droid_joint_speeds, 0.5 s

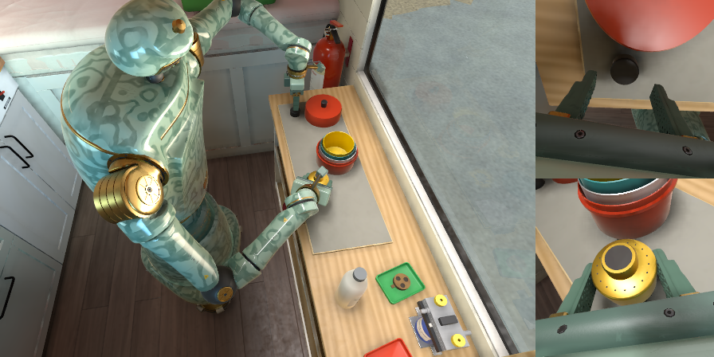R joints 40 20 -46 102 -140 60 -42, 517 38 47, 29 79 -55, 94 -34 0, 65. L joints 105 77 -108 116 -124 89 16, 436 383 75, 0 0 -100, 3 -100 0, 64. Torso joints 213. Base. Camera 419 -558 901, -6 57 -82, 100 7 -3

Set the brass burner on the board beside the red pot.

[-0.04, -0.01, -0.03, -0.04, 0.05, -0.05, -0.09, 0.50, 0.00, 0.00, 0.00, 0.00, 0.00, 0.00, 0.00, 0.41, -0.001, 0.000, 0.000, 0.000]
